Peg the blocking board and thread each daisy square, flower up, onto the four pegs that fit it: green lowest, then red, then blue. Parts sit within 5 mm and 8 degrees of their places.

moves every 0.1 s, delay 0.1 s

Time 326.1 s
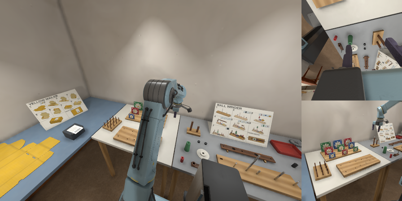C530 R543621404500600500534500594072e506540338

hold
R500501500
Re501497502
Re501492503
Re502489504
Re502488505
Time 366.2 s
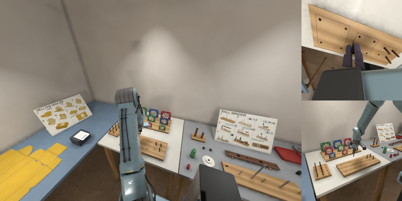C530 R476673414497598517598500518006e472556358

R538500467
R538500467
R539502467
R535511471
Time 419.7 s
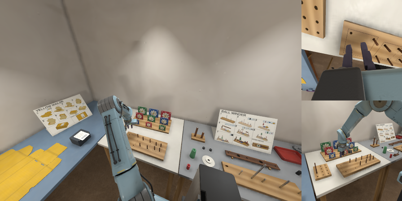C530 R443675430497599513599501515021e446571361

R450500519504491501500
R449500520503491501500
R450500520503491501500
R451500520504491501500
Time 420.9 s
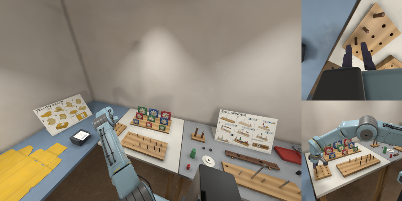C530 R395683448489597523590500543021e429603366

hold
R501506501
R502512501
R502518501
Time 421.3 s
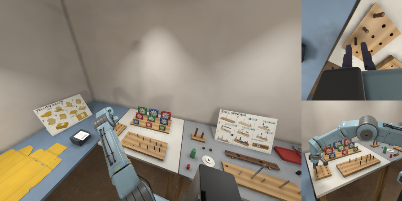C530 R395684448489597523590500543021e429604367

R502518501501499501500
R502515501
R502510501500500500500
R501505500
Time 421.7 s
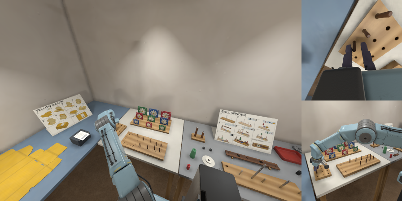C530 R396692448488597523590500544021e430608368

hold
hold
hold
R500500500500500500479
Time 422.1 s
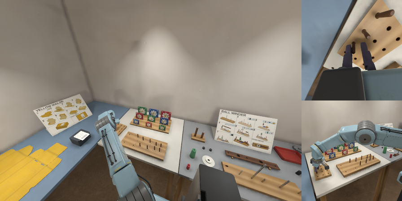C530 R397693449489597523590500543021e430609368

hold
hold
hold
hold
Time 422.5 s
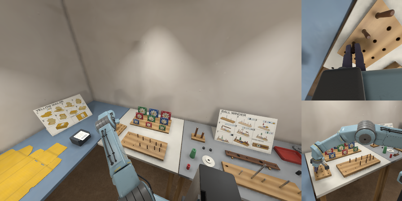C530 R397693449489597523590500543007e430609368

hold
R500498500
R500492500
R500484500
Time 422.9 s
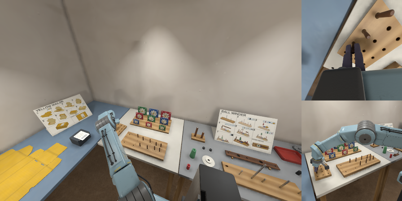C530 R397693449489597523590500543007e430609368

R501472499
R504464497
R515463489
R526470479e506448483
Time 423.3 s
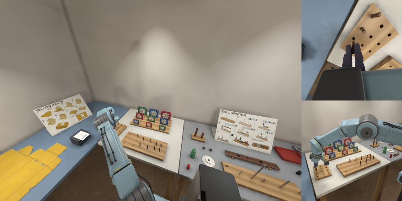C530 R398681448488597523590500543007e431600366

R535481471e509449482
R540493467e515454485
R543499466
R542500466
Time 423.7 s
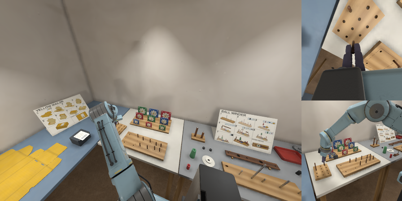C530 R412673437488596523590500543007e435578360

R542500465
R541500466
R542500466
R541500467
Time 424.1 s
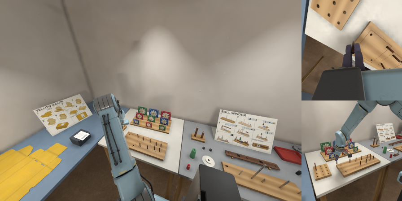C530 R431673422488597523590500543007e447563356

R541500467
R542502466
R538511469
R532521474
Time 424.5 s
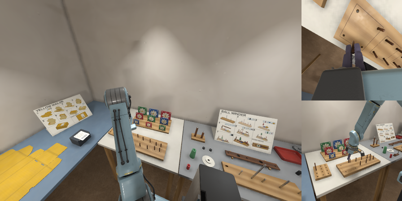C530 R449673407489597523590500543007e463554354

R519526485
R507524494
R501516499
hold
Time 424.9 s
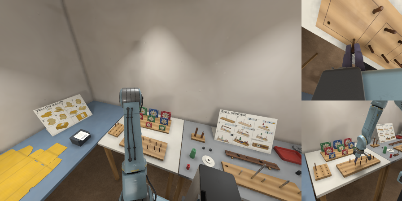C530 R458683400489597523590500543007e475558360

hold
hold
hold
R500501499
R501504499
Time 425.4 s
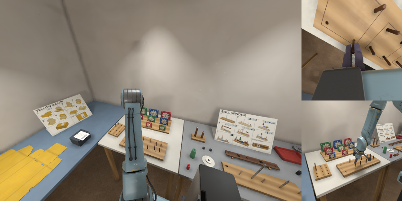C530 R458684400489597523590500543007e475559361

R501505499
R501505499
R501505499
R501506499
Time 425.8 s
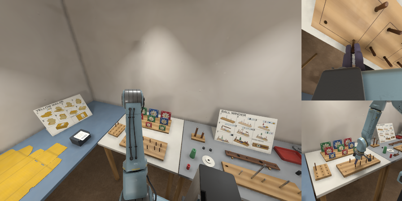C530 R458686399489597523590500543007e476560363

R500506500
R500506500
R500506500
R500506500
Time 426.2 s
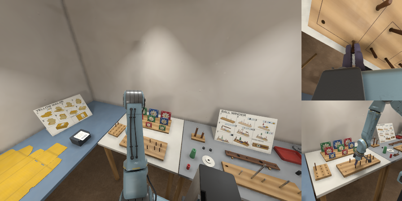C530 R458689399489597523590500543007e477562364

R500505500
R500505500
R500506500
R500506500
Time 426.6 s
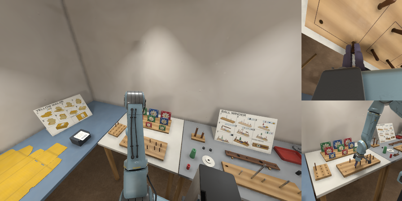C530 R458691399489597523590500543007e478564366

R500504500
hold
hold
R500500500
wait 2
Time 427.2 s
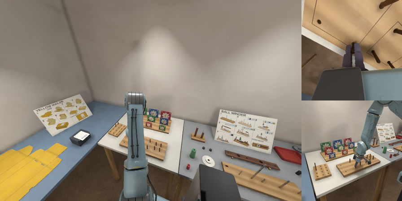C530 R458693399489597523590500543007e478565367

hold
R500500500500500500513
hold
hold
hold
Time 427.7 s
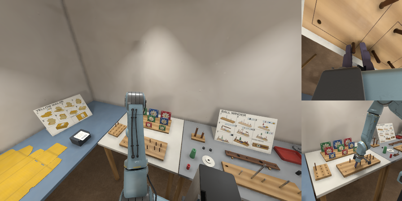C530 R458693399489597523590500543020e478565367

R500496500
R499486500
R496474501
R491464505
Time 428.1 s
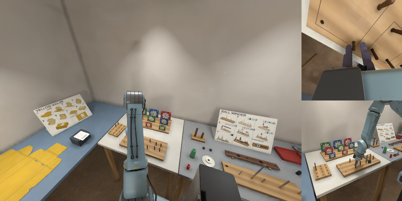C530 R458688399489597523590500543020e477563365

R484463514501501500500
R475476525
R467489534501501500500
R464497537501502500500
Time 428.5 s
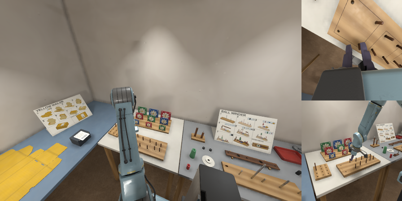C530 R449676407489596524591500542020e466555356

R464499537502502501500
R464500538
R464499538502502501500
R463499537
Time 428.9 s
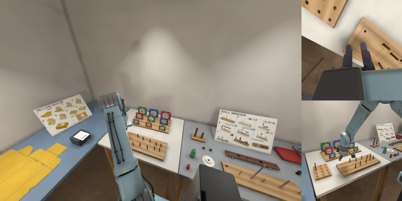C530 R433675423488596526592500540020e451563357

R464499537502502500500
R465500537502502501500
R464500537502501501500
R465500537502501501500
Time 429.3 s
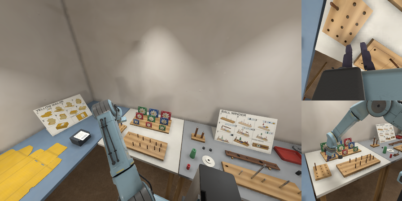C530 R418675440488595529593500537020e439576360

R467501535502502501500
R472506531
R475511527501501501500
R482517519501501501500
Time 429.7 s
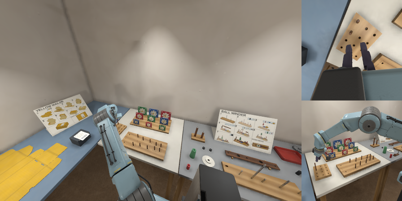C530 R403676454488594531593500536020e432594366

R492520509
R498516503
R500507501
hold
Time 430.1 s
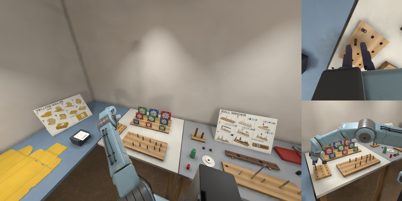C530 R400683457488594532594500535020e432607369

hold
hold
R501506501
R501513501
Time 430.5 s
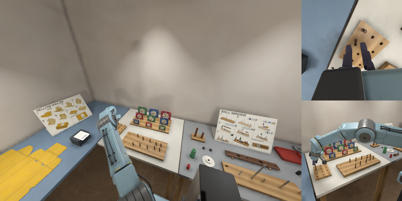C530 R400683458488594532594500535020e432607369

R501518501
R501518501
R502515501
R502510501
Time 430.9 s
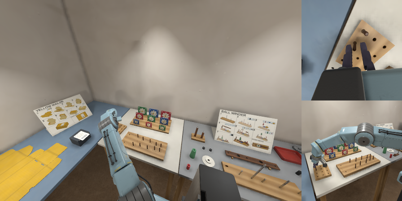C530 R400691458488594532594500535020e432612371

hold
R501501500
hold
R500500500
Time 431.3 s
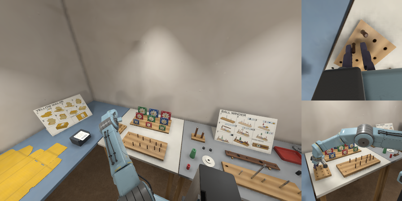C530 R401693458488594532594500535020e433614371

hold
hold
hold
R500500500500500499480
hold
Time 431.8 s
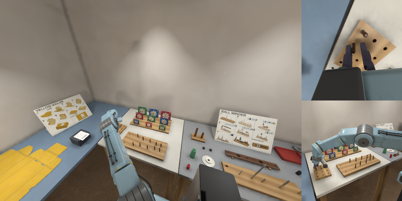C530 R401693458488594532594500535020e433614371

hold
hold
hold
hold
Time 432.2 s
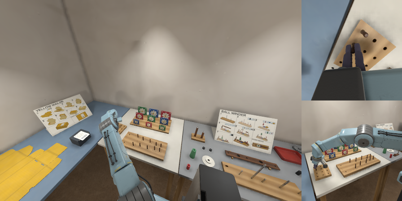C530 R401693458489594532594499535007e433614371

R500498500
R500492500
R500484500
R501474499
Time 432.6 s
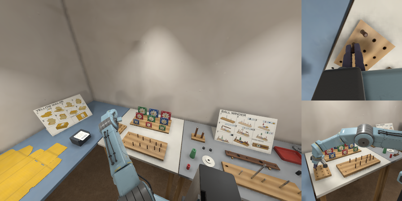C530 R401691458489594532594499535007e433613371

R504467497
R514464491
R525467483
R536479476e509446485
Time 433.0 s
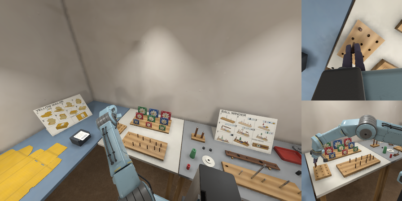C530 R404678456489594532594499535007e433600368

R541493472500500500500e513454487
R543500471
R544500471
R543500471
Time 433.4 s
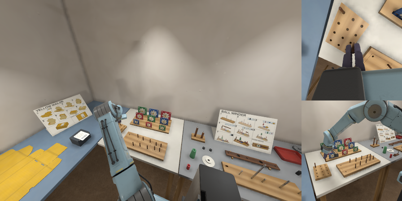C530 R421673445488594533594500535007e439579363

R542502472
R539512474
R532522479
R519526488
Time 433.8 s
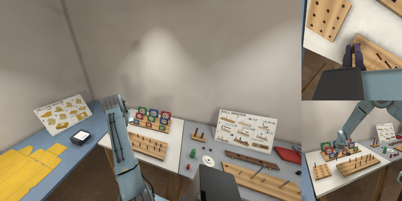C530 R439675433488594532594500535007e453567362

R507523495
R501515499
hold
R500500500
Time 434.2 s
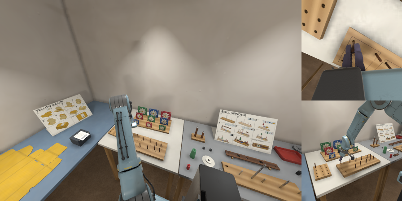C530 R444684429488594532594500535007e459570366

hold
hold
R500501500
R499503500
R499505499
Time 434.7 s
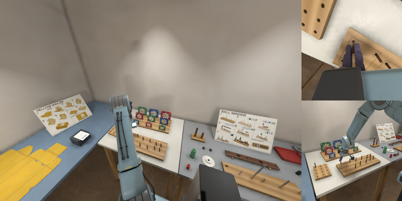C530 R444685430488594532594500535007e458570366

R499506499
R500506500
R500506500
R500506500
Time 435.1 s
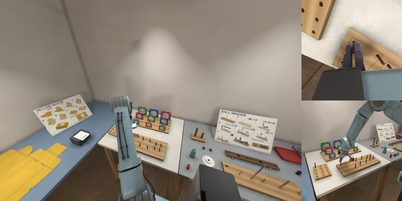C530 R444687429488594532594499535007e459572367

R500506500
R500505500
R500505500
R500506500
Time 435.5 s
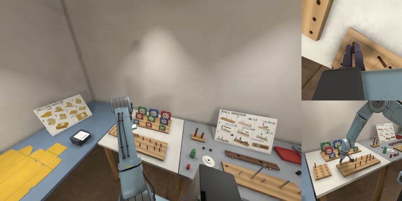C530 R444690429488594532594500535007e459574368

R500506500
R500506500
R500505500
hold
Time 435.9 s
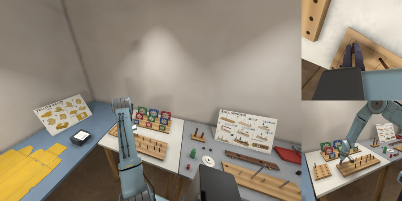C530 R444692429488594532594500535007e459575370

hold
R500501500500500500513
hold
hold
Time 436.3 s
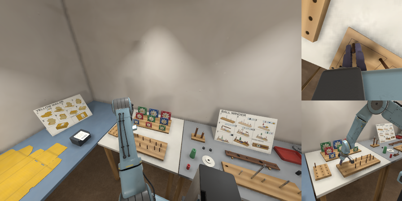C530 R444693429488594532594500535013e459576370

hold
R499497500
R498487500
R497476500
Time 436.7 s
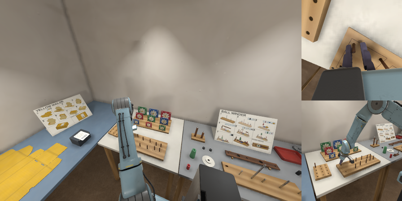C530 R444692429488594532594500535020e459576370

R494465503
R488463510501500501500
R478472521502500501500
R470486529503500501500
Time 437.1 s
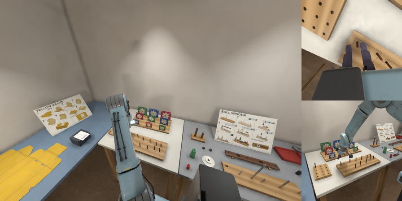C530 R440677433487593533594500535020e455568364

R465495534503500501500
R465498535503500501500
R465499535504500501500
R465499534504500501500
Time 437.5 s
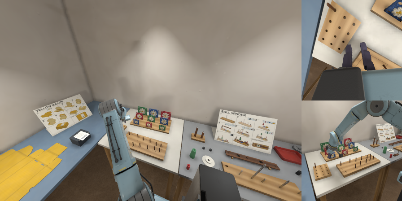C530 R425675447486592537594500535020e445576364

R466499534504500501500
R467502534504501502500
R469509532503501502500
R474515526503500501500
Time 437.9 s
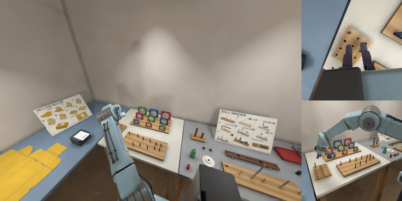C530 R409675462485589542594500535020e437593368

R485520515
R495519506
R501512502
hold
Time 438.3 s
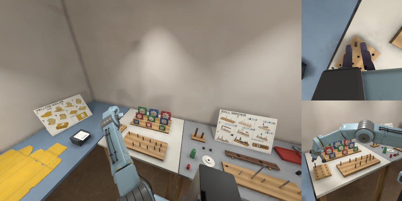C530 R404682467484589544594499535020e435609372

hold
hold
hold
R500507500
R500514501
